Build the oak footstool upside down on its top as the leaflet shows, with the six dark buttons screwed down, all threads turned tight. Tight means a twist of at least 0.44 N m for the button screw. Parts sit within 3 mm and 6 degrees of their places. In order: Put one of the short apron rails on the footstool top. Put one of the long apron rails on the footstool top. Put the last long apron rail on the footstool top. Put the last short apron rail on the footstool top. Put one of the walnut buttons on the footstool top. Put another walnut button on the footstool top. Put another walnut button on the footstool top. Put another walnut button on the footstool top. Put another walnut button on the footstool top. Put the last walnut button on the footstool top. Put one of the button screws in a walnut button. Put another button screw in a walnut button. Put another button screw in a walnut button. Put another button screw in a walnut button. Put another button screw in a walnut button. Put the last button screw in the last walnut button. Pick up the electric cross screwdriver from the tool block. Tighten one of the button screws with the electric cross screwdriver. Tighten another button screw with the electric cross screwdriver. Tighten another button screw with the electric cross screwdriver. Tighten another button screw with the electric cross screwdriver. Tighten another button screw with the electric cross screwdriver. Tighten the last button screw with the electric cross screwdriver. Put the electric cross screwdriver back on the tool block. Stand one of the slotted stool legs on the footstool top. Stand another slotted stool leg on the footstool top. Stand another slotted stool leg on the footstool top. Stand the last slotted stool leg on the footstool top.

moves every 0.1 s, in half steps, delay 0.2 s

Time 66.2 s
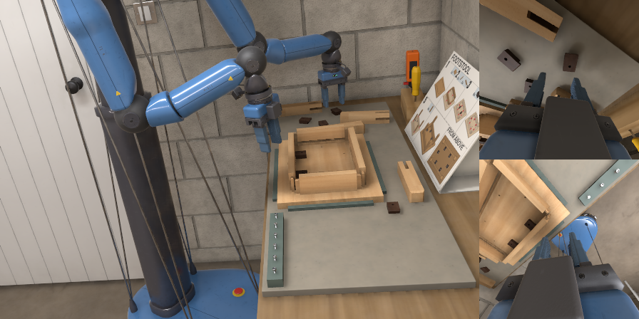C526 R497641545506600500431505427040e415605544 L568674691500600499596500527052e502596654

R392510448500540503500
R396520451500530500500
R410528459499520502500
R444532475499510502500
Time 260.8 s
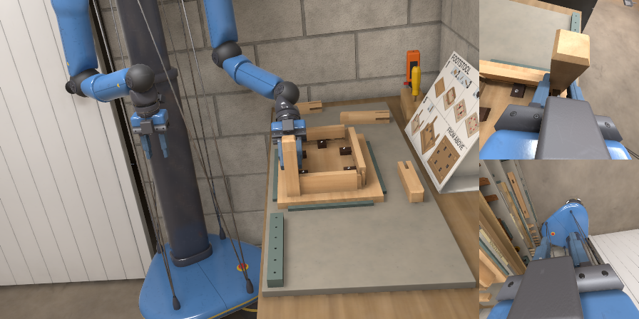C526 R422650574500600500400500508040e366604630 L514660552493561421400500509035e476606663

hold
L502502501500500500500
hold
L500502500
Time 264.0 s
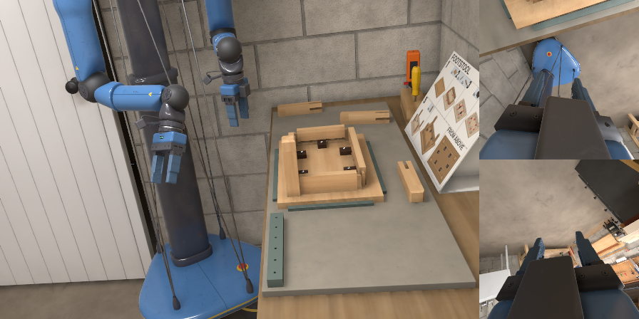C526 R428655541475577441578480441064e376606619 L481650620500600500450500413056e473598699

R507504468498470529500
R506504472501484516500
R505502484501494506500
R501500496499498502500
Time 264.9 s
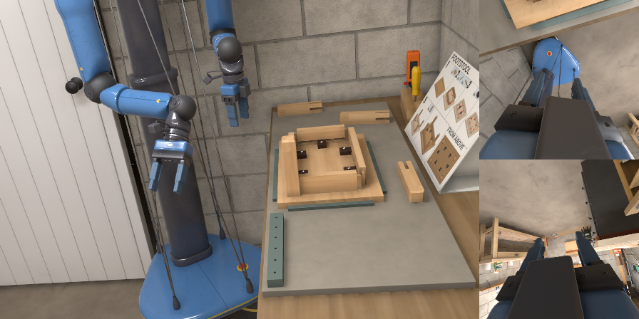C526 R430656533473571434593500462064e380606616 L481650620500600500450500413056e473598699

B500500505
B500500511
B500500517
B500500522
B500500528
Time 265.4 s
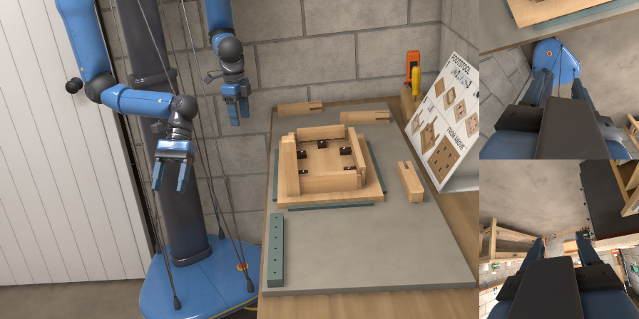C526 R434656533475571434594500465064e382606615 L482650622500600500453500412056e472598701

B500500533
B500500538
B500500543
B500500549
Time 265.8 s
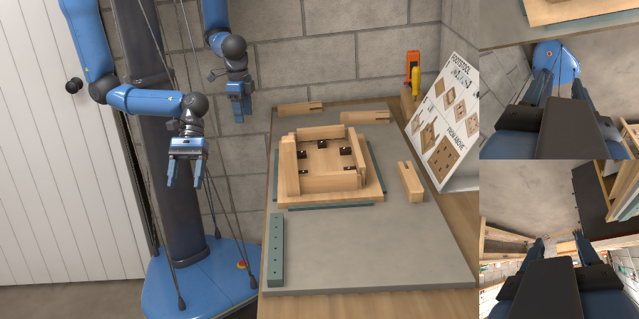C526 R446656535482571432597500474064e386606611 L485650628500600500462500408056e467598706

B500500553
B500499557
B500499561
B500500565
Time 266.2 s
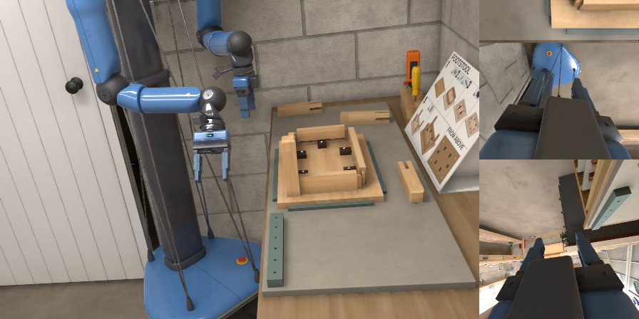C526 R466656541493571429600500490064e394606606 L489650640500600500477500403056e459598713

B501500568
B501499571
B500499574
B500500577
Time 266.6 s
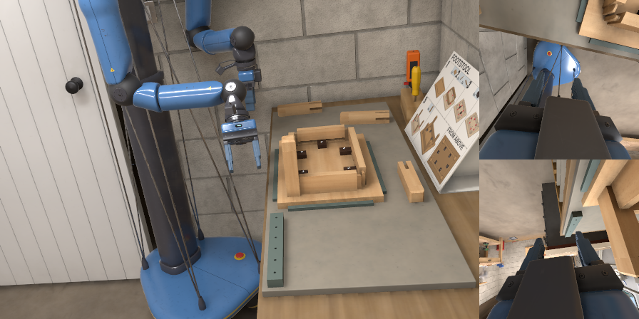C526 R489656554508571430599500512064e405606602 L491650654500600500498500400056e446598720

B500500579
B500500580
B500500582
B501499583
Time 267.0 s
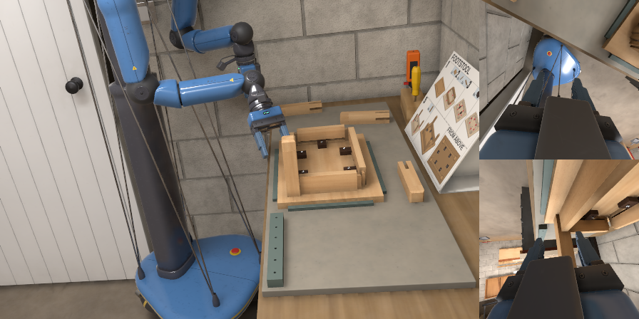C526 R512656574525571434594500535064e419606600 L490650672500600500523500403056e430598724

B501499583
B500500583
B500500583
B500499582
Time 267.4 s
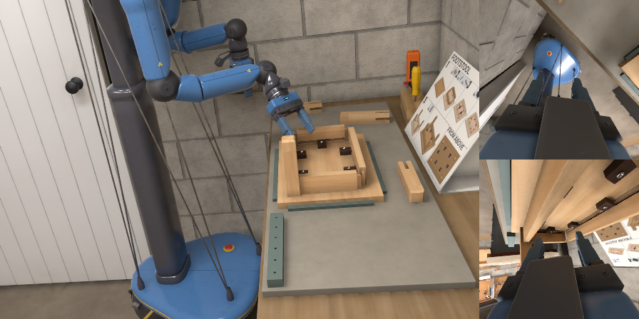C526 R531656600541571442581500558064e434606602 L484650689500600500547500412056e413598724

B500499581
B500500580
B501500578
B501499576
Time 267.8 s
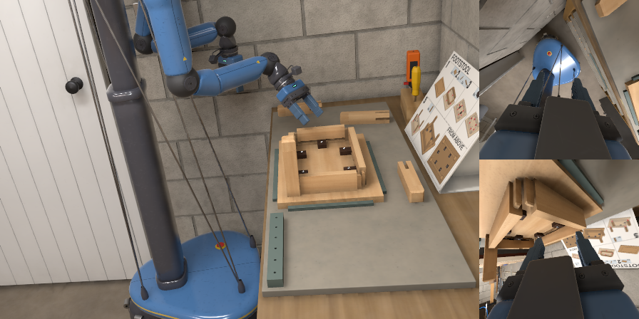C526 R542656630554571455564500577064e448606607 L474650704500600500568500426056e396598720

B500499574
B500500570
B500500567
B500500564
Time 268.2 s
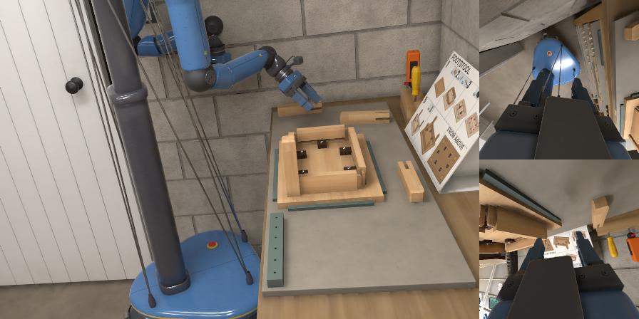C526 R545656658563571468545500590064e459606614 L462650715500600500583500444056e382598713

B500500560
B501500556
B501499552
B500499547
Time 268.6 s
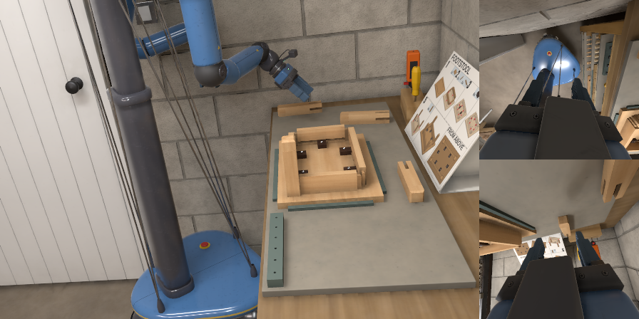C526 R542656682568571481527500596064e466606623 L450650722500600500592500460056e372598705

L501500498 B500500542
B500500537
B500500532
B500500526
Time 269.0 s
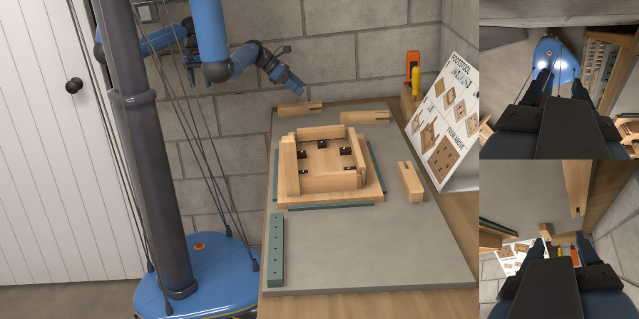C526 R538656698570571490514500599064e470606629 L441650725500600500596500473056e366598698

B500500521
B500500515
B500500509
B500500504
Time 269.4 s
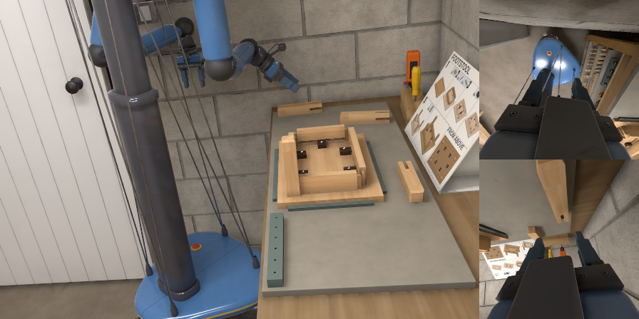C526 R535656706571571495507500600064e472606632 L436650727500600500598500480056e364598694

hold
hold
R499518502500500500490
R498538503
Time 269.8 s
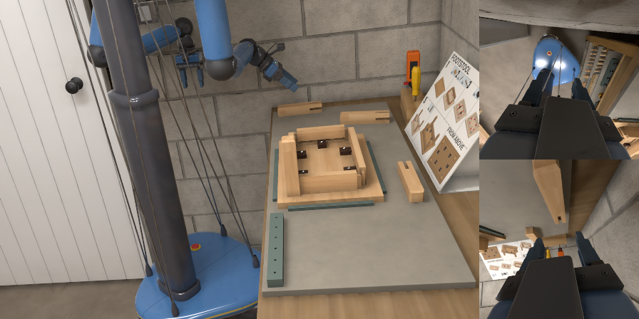C526 R535656707571571496506500600064e472606633 L436650727500600500598500480056e363598694

R501558506500498500500
R504574505
R509574502502498501500
R513562500
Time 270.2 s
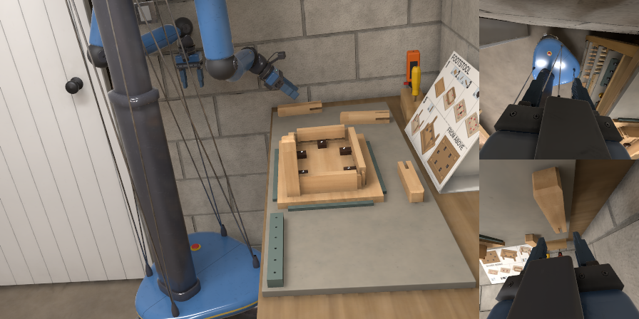C526 R535669708571570496505500600054e473605636 L436650727500600500598500480056e363598694

R513548500
R510536500
R506520499
hold
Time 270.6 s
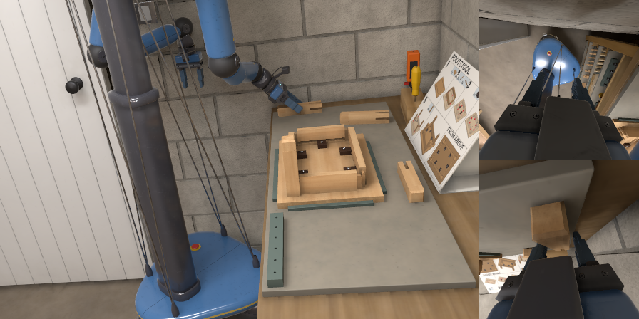C526 R538680708571571497505500600054e475605640 L436650727500600500598500480056e363598694

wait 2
R500498500500500500460
R500500500500500500460
R500500500500500500460
hold
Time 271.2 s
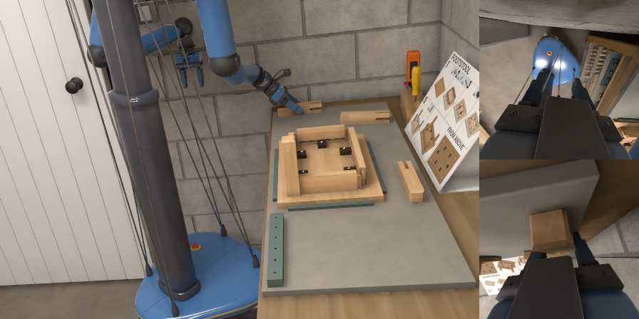C526 R538681708571571497505500600054e475605640 L436650727500600500598500480056e363598694

R500498500500500500460
R500500500500500500490
R500500500500500500490
R500500500500500500490
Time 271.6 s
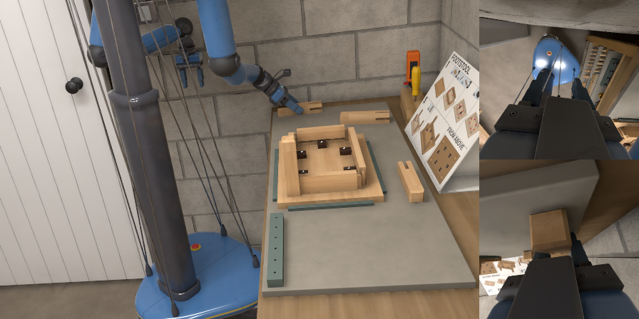C526 R538681708570571497505500600040e475605640 L436650727500600500598500480056e363598694

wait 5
R500482500
R500458500
R499426502506502502500
R499400502513506502500
R504384501527512508500
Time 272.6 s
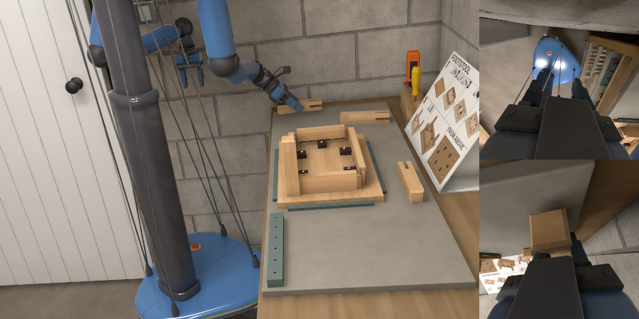C526 R538675708570571497505499600040e473605636 L436650727500600500598500480056e363598694

R511382498539518512500
R524390485549524517500
R537402471556528522500
R551422453556530525500
